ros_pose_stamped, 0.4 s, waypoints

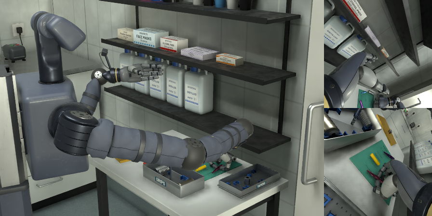R 622 -18 802, 19 10 -98, -51 86 -1, 3, tips 17 33 107, 18 58 108, 6 44 75, -10 40 66, -21 39 60. L 499 350 1108, 49 -86 9, -87 -50 0, 96, tips 15 12 123, 21 -106 124, 4 -106 125, -13 -107 122, -28 -104 102. Camera -145 -1388 1589, 35 88 -33, 93 -37 -2
right_pose: {position: {x: 0.6218, y: -0.0178, z: 0.8018}, orientation: {x: -0.262, y: 0.959, z: 0.025, w: 0.104}}
right_gripper: {position: 0.0028}
right_thumb: {thumb_x: 0.0172, thumb_y: 0.0330, thumb_z: 0.1065}
right_index: {index_x: 0.0184, index_y: 0.0579, index_z: 0.1081}
right_middle: {middle_x: 0.0064, middle_y: 0.0437, middle_z: 0.0747}
right_ring: {ring_x: -0.0098, ring_y: 0.0400, ring_z: 0.0662}
right_little: {little_x: -0.0209, little_y: 0.0390, little_z: 0.0600}
left_pose: {position: {x: 0.4993, y: 0.3496, z: 1.1079}, orientation: {x: 0.582, y: -0.339, z: 0.639, w: 0.371}}
left_gripper: {position: 0.0960}
left_thumb: {thumb_x: 0.0150, thumb_y: 0.0120, thumb_z: 0.1231}
left_index: {index_x: 0.0211, index_y: -0.1056, index_z: 0.1242}
left_middle: {middle_x: 0.0040, middle_y: -0.1062, middle_z: 0.1253}
left_ring: {ring_x: -0.0126, ring_y: -0.1069, ring_z: 0.1215}
left_little: {little_x: -0.0281, little_y: -0.1044, little_z: 0.1022}

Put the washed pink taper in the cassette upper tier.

right_pose: {position: {x: 0.6223, y: -0.0196, z: 0.8089}, orientation: {x: -0.259, y: 0.960, z: 0.025, w: 0.104}}
right_gripper: {position: 0.0000}
right_thumb: {thumb_x: 0.0182, thumb_y: 0.0393, thumb_z: 0.1034}
right_index: {index_x: 0.0195, index_y: 0.0512, index_z: 0.1054}
right_middle: {middle_x: 0.0065, middle_y: 0.0438, middle_z: 0.0696}
right_ring: {ring_x: -0.0098, ring_y: 0.0400, ring_z: 0.0614}
right_little: {little_x: -0.0201, little_y: 0.0395, little_z: 0.0553}
left_pose: {position: {x: 0.4997, y: 0.3490, z: 1.1081}, orientation: {x: 0.583, y: -0.339, z: 0.639, w: 0.371}}
